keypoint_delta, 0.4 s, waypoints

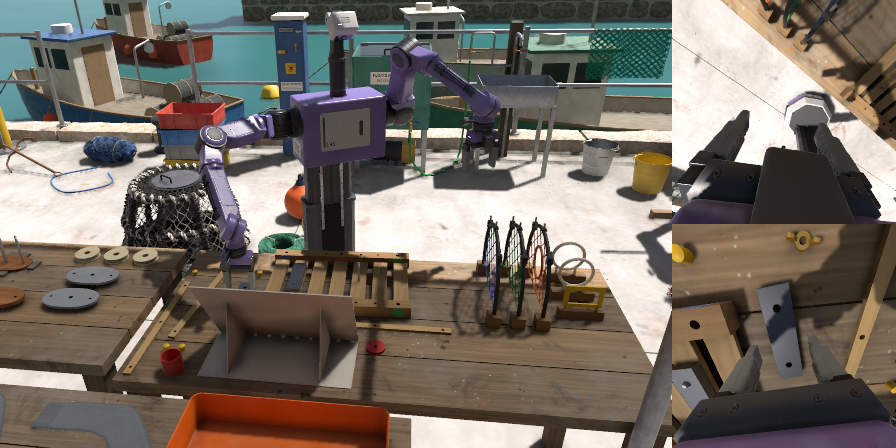R -333 977 1455, 0 100 0, -100 0 4, 66. L 471 686 1725, 0 100 0, -94 0 -33, 94. Base. Camera 1033, -1 46 89, 100 2 0

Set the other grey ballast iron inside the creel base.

R501542501499500498499499498 L500500500 B500500500
